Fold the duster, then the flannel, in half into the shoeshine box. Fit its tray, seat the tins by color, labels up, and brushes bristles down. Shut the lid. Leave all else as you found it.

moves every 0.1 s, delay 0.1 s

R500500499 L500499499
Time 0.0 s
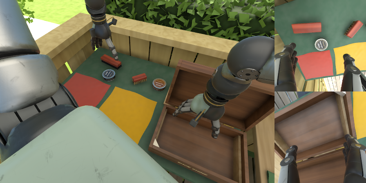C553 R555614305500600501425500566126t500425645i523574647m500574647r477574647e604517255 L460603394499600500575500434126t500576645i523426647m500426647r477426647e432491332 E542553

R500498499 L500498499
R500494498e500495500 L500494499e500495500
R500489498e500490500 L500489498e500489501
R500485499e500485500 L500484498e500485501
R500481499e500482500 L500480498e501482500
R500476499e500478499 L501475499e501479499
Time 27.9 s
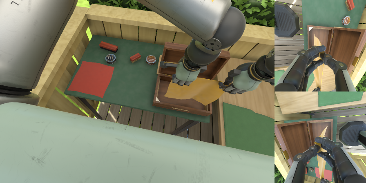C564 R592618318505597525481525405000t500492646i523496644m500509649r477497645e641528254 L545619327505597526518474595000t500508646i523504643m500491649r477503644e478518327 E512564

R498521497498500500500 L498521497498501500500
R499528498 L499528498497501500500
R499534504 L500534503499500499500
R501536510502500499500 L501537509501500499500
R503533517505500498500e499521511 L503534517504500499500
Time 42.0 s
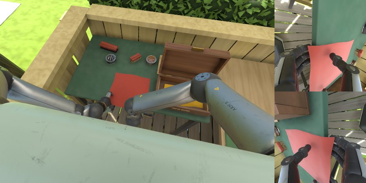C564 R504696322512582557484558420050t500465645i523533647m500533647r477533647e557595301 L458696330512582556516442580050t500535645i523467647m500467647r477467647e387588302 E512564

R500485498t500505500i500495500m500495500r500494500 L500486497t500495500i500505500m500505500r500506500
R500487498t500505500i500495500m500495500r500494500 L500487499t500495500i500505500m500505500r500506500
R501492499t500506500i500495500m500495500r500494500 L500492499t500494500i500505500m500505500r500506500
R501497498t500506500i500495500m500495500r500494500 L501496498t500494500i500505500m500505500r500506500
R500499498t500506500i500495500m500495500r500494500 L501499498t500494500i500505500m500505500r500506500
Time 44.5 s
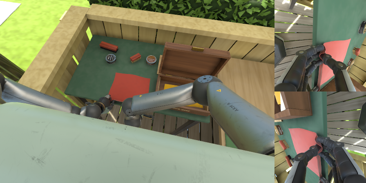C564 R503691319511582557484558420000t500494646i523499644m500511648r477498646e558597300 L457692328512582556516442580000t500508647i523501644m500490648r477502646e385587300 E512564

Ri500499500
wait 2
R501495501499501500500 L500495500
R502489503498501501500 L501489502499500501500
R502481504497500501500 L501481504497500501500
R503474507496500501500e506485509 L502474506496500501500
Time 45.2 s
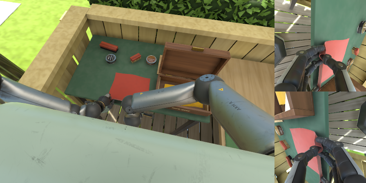C564 R503688320511583555483556419000t500494646i523497644m500511648r477498646e559596300 L458689328512583555516443581000t500507646i523502644m500490648r477502646e384585300 E512564

R503469508495500501500e501472516 L502469507495500501500
R503467509495500501500e498462520 L503466507495500502500
R503465508495500501500e498457520 L503464508495500502500
R504463508495500501500e499453519 L503463508494501501500e503478514
R504463508495501501500e500451516 L503463507494500501500e510474525
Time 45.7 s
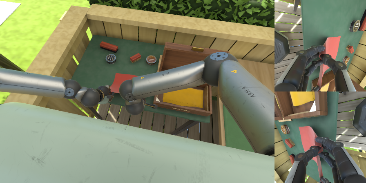C564 R504671325509588547482548414000t500495646i523497644m500511648r477497646e561580309 L459672333510587548517451585000t500507646i523502644m500490648r477503645e378575300 E512564

R505459509494501501500e502445514 L504458508494500502500e516474529
R506453509493500501500e505436511 L504452509493500502500e517472527
R507447510493500501500e507429507 L505446510493500503500
R507446510493500501500e508429500 L505446509493500503500
R508445509493500501500e511429493 L506445509492499503500e516459519
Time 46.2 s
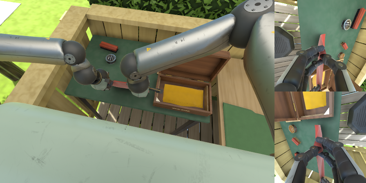C564 R507646330508593537481538409000t500495646i523497644m500511648r477497645e563548315 L461647338509592538519461590000t500507646i523502644m500490648r477503645e384560312 E512564

R509446509493500502500e517441489 L508445508492499503500e517449518
R518452506493500502500e524450485 L517451505493500503500e525445518
R531461502494500501500e534461483 L530460501495500502500e537446521
R542474497e543477484 L541473496496500501500e549449522
R550486493e549489484 L549485491498500501500e559455522
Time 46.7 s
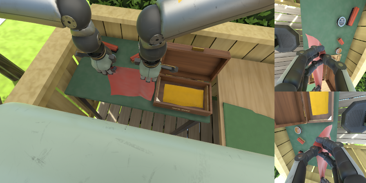C564 R514622333506596527481527406000t500495646i523497644m500511648r477497645e574517309 L469623341506596528519472594000t500507646i523502644m500490648r477503645e396534322 E512564

R552496489499501500500e549496482 L551495488e562471521
R552499488e549499479 L551499487e562484518
R551499488500500500500e549500476 L551500486499500500500e562482511
R551500488e548501472 L550500486e561485506
R551500488e548506469 L551500487e557493503
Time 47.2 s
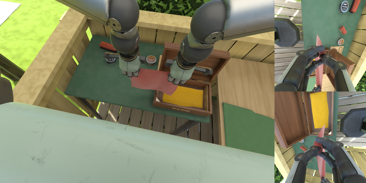C564 R544619328505597525480526405000t500495646i523497644m500512649r477497645e600514298 L498620336505596526519474595000t500507646i523502644m500490648r477503645e428518332 E512564

R550499489e548512466 L551500487
R551499489e546512461 L551500487
R551499488 L551500487
R549499488 L549500487
R546499489 L546500487e546501489
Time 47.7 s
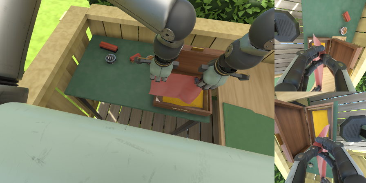C564 R571619322505597525480526405000t500495646i523497644m500512649r477497645e625519278 L525619330505596526519474595000t500507646i523502644m500490648r477503645e458517332 E512564

R540499491 L541500488e542493484
R533499492 L534500491e535493484
R525499493 L525500493e525498489
R517499496 L517500495
R508499498 L509501496
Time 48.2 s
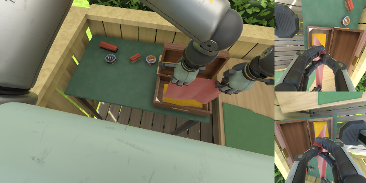C564 R590619318505597525480526405000t500495646i523497644m500512648r477497645e639526257 L544619327505596526519473594000t500507646i523502644m500490648r477503645e478515326 E512564

R502499499
hold
R499499499500500500500
hold
hold
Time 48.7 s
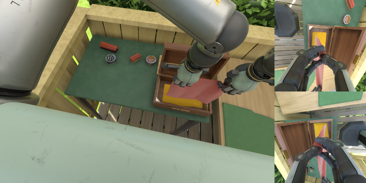C564 R592619318505597525480526405000t500495646i523497644m500512648r477497645e640527255 L546619326505596526519474594000t500507646i523502644m500490648r477503645e480516324 E512564

hold
hold
hold
hold
hold
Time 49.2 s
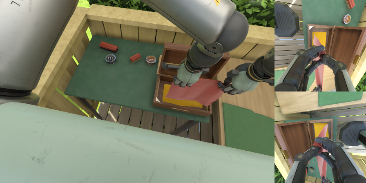C564 R592619318505597525480526405000t500495646i523497644m500512648r477497645e640527255 L546619326505596526519474594000t500507646i523502644m500490648r477503645e480516325 E512564

hold
R499505499 L498505499499500500500
R498512498499500500500 L498512499
R498521498498500500500 L498521499498500500500
R498527499498500500500 L497527500498500500500
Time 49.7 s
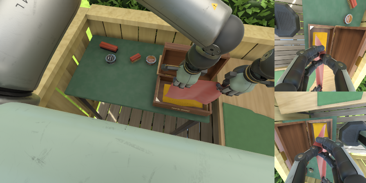C564 R591622318505597524480525405000t500495645i523497644m500512648r477497645e640528256 L546623326505597525520475595000t500507646i523502644m500490648r477503645e481518325 E512564

R499533504e499521513 L498533505
R501535511502499499500e500522511 L500536511501499499500
R503533519505500499500 L502534519504499499500
R505529525508500498500e498520510 L504530525507500498500e507524502
R505526528509500498500e499524507 L505527528509500498500e504527503
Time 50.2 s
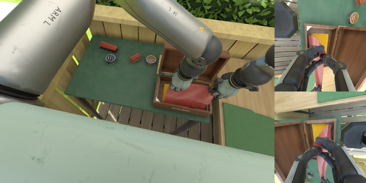C564 R592638323505597525481526405000t500495645i523497644m500512648r477497645e639536262 L546639331505597525519474595000t500507646i523502644m500490648r477504645e483529327 E512564

R505526528509500498500 L505526529509500498500e502534504
R505525529509500498500 L505526529509500498500e500534503
R505525528509500499500 L504525529508500498500e499533503
R505524527508500499500 L504523528508500498500
R505523527508500498500 L504523527508499498500e495537501
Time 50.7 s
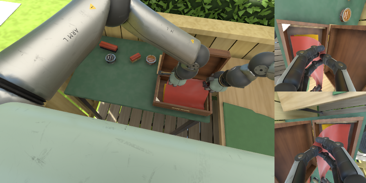C564 R596654340509591541482542411000t500496645i523497644m500512649r477497645e637547267 L550655348508591540518459589000t500507646i523502644m500490648r477504645e485546328 E512564

R505523524507500498500t500514493 L504524525508500498500e494539500
R504522523507500499500 L502525524507500498500e495534498
R504523520507500499500 L503524521506500498500e498529496
R502523513505500499500e495520504 L502523514505500498500e498529495
R499520496500500500500e499519497 L498520497500500500500e497522496
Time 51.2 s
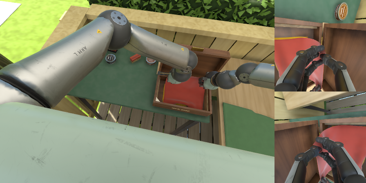C564 R598668352511586551483552416000t500496645i523497644m500512649r477497645e634556273 L553668360510586550517449584000t500507646i523502644m500490648r477504645e483563327 E512564

R496516481495500501500 L494517481495500501500
R494514473491500502500 L493514474491500501500
R494514472489500503500 L492515472489500502500
R494514474488500502500 L492515474488500503500
R495514475488500502500 L494515475488500503500
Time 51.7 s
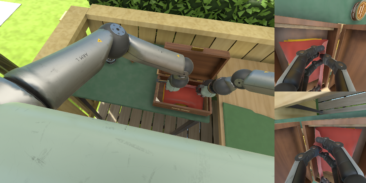C564 R596677341508592539482539410000t500496645i523497644m500512649r477497645e633562273 L550678349508592538518461590000t500507646i523502644m500490648r477504645e482571326 E512564

R495514476489501502500 L494513477489500502500
R495512478490501502500 L494512478491499502500
R496509482492500501500 L494509483493499501500
R497506487495500501500 L496507488495500501500
R498503493 L497503494497500501500
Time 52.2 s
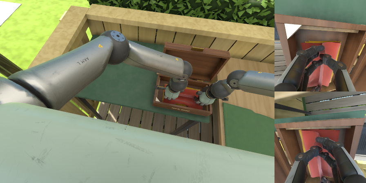C564 R594684330505597522481523404000t500496645i523497644m500512649r477497645e631564275 L548685338505597522519477596000t500507646i523502644m500489648r477504645e481576325 E512564

R500501497499500500500
L499499500
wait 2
R499498500t500512494i500501500r500497498 L499498501t500485492r500502499
R500497501t500499498i500512503m500498498r500509502 L499496501t500495496i500491502m500504497r500492501
R500496501t500474502i500527505m500518500r500529504 L499495502t500515499i500478503m500488499r500476503
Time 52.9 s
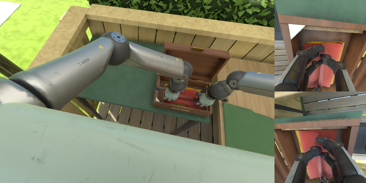C564 R594685329504598520481521404000t500496645i523497644m500512649r477497645e631564275 L548685337504598520519479596000t500507646i523502644m500489648r477504645e482577324 E512564

R500496501t500457500i500546502m500533498r500542502 L499496502t500527500i500465503m500477499r500464502
R498496501r500542500 L500496501t500527500m500477499r500470501
R499496501t500471499m500523498r500528498 L500495500t500522500i500480500m500483499r500479499
R499496501t500485498i500513499 L499489501499500500500t500512499
R499496501 L499482502497500500500m500497500
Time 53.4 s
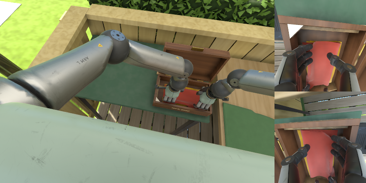C564 R594683329505598521481521404066t500459646i523541647m500542647r477541648e631563275 L548683338504598520519479596045t500530645i523469647m500468647r477470647e482576325 E512564

R499493501499500500500i500503500 L498470505496501500500
R499488502498500500500m500501500 L495461508495503501500
R499479503497500501500e500486504 L487457510495508502500
R500472504496500501500 L477459513496512503500
R499467506496500501500 L470463514497516503500
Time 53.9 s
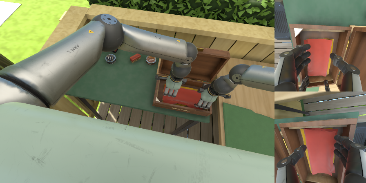C564 R594678331504598518481518404078t500451645i523547647m500547647r477547647e631560275 L545667341503599513525487596054t500537645i523465647m500465647r477465646e476565330 E512564

R497464507495500501500 L467467514498518502500
R496462509495500500500 L466469515498519502500
R494461511496500500500 L466470515498519502500e469471509
R493461512496500501500 L466470515498518502500e470470507
R492460513496500501500e492479511 L466470514498518502500e472463504
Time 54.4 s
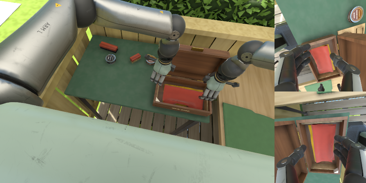C564 R593659335502599510480510402078t500451645i523547647m500547647r477547647e631550278 L529649349502600508555492583054t500537645i523465647m500465647r477465646e460551337 E512564

R492460513497500500500 L466469514498518502500e474464501
R492460513497500500500 L467469514498518502500
R492462512496500501500e490479511 L466471514498518502500
R492461513497500501500e485471513 L466470515498519501500
R493466511497500500500e485470511 L468472514498518501500
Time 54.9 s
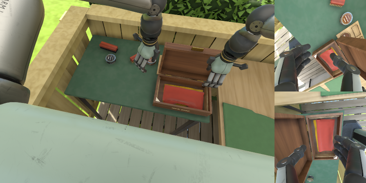C564 R589637342500600504480504402078t500451645i523547647m500547647r477547647e627539283 L511633357501600503580497560054t500537645i523465647m500465647r477465646e444533337 E512564

R494470509e485475510 L470474512498516501500
R496479506498500500500e489482507 L478480508499512500500
R498487503 L486487505500507500500
R499494501 L493494502500503501500
hold
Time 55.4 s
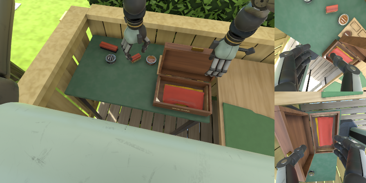C564 R587623347500600500480500402078t500451645i523547647m500547647r477547647e621527287 L498621363501600500593499537054t500537645i523465647m500465647r477465646e433525335 E512564

hold
L500500499500500500500
R499499499
hold
R499499500 L499500499
R498499500 L498500499
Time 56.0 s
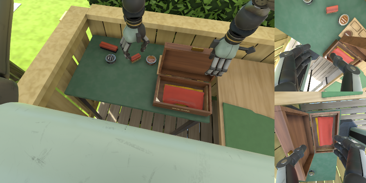C564 R586623347500600500480500402078t500451645i523547647m500547647r477547647e621527287 L497620363500600500593500537054t500537645i523465647m500465647r477465646e433524335 E512564

hold
hold
hold
B500500499
B504500492
B512499478
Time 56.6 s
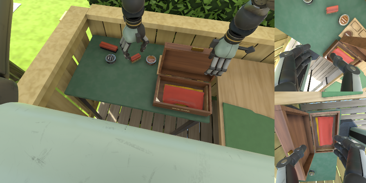C564 R586623347500600500480500402078t500451645i523547647m500547647r477547647e620527287 L496621363500600500593500537054t500537645i523465647m500465647r477465646e433525335 E512564

B522497462
B529496449
B535495438
B537495433
B538495431
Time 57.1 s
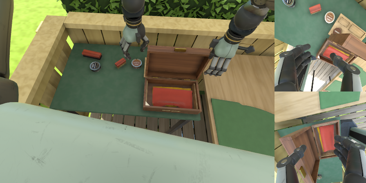C564 R586623348500600500480500402078t500451645i523547647m500547647r477547647e620527287 L497621363500600500593500537054t500537645i523465647m500465647r477465646e433525335 E512564

B536495434
B534495438
B527496449
B521497461
B513498477
